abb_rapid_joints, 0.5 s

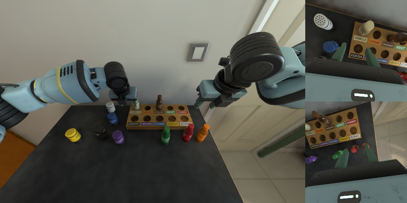R joints 115 47 -70 124 83 -102 73, 458 -195 1084, 34 0 -94, 1 -100 0, 48. L joints 114 31 -87 100 72 -86 69, 566 127 990, 34 1 -94, 0 -100 -1, 58. Torso joints 434. Base. Head 0 42. Camera 182 0 1351, 74 0 -67, 0 -100 0
T_ROB_R: MoveAbsJ [115.3,47.2,-70.5,123.7,83.3,-101.6,73.5], vmax, fine, tool0;
T_ROB_R: g_MoveTo 48.1;
T_ROB_L: MoveAbsJ [113.6,31.4,-87.1,99.8,72.0,-85.8,68.6], vmax, fine, tool0;
T_ROB_L: g_MoveTo 58.1;
Set_torso [434.0];
Set_base [0.0,0.0,0.0];
Set_head [0.1,42.0];

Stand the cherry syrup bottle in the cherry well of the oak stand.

T_ROB_R: MoveAbsJ [111.8,47.5,-72.2,129.9,80.1,-100.2,79.0], vmax, fine, tool0;
T_ROB_L: MoveAbsJ [114.4,44.4,-86.7,115.9,73.7,-87.4,71.6], vmax, fine, tool0;
Set_base [-0.2,0.0,0.0];
